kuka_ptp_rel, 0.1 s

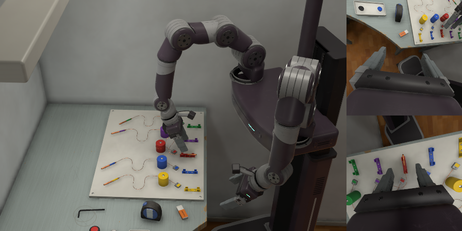R joints -3 47 25 100 18 30 5, 331 -141 71, -35 14 -93, 35 94 1, 60. L joints 51 12 46 118 76 42 20, 308 266 189, 43 -49 -75, -61 -78 16, 94. Torso joints 805. Base. Camera 802 1273 1361, -23 -76 -61, -96 29 -1

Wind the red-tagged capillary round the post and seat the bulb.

R: PTP_REL {A1 0.18, A2 -2.05, A3 -0.52, A4 1.10, A5 -0.61, A6 0.68, A7 0.59}
R: GRIP(62.1)
